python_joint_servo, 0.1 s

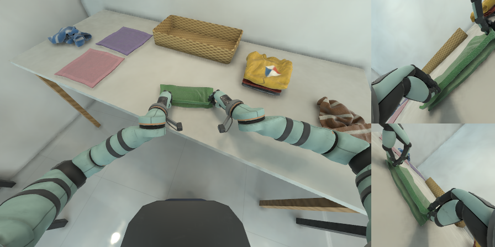R joints 52 58 -56 118 14 -51 83, 571 -112 23, 47 22 -85, 77 37 52, 0, tips 12 40 102, 18 48 106, 4 39 101. L joints 44 30 -44 115 10 -86 85, 572 68 24, 52 -5 -85, -85 9 -52, 0, tips 12 -43 100, 18 -40 103, 5 -48 106. Torso joints 152. Base. Head 0 45. Camera 200 -1 466, 51 0 -86, 0 -100 0
right.servo_j([0.912, 1.008, -0.971, 2.053, 0.247, -0.889, 1.454])
right.gripper.move(0.000)
right.move_thumb(0.012, 0.040, 0.102)
right.move_index(0.018, 0.048, 0.106)
right.move_middle(0.004, 0.039, 0.101)
left.servo_j([0.761, 0.523, -0.764, 2.013, 0.172, -1.497, 1.477])
left.gripper.move(0.000)
left.move_thumb(0.012, -0.043, 0.100)
left.move_index(0.018, -0.040, 0.103)
left.move_middle(0.005, -0.048, 0.106)
torso.move(0.152)
base.move(0.000, 0.000, 0.000)
head.move(-0.001, 0.780)

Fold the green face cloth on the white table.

right.servo_j([0.909, 1.014, -0.973, 2.065, 0.247, -0.895, 1.459])
right.gripper.move(0.004)
right.move_thumb(0.012, 0.027, 0.105)
right.move_index(0.017, 0.052, 0.105)
right.move_middle(0.003, 0.052, 0.105)
left.servo_j([0.754, 0.524, -0.763, 2.025, 0.174, -1.507, 1.477])
left.gripper.move(0.004)
left.move_thumb(0.013, -0.027, 0.104)
left.move_index(0.019, -0.051, 0.105)
left.move_middle(0.004, -0.052, 0.105)
head.move(0.001, 0.779)
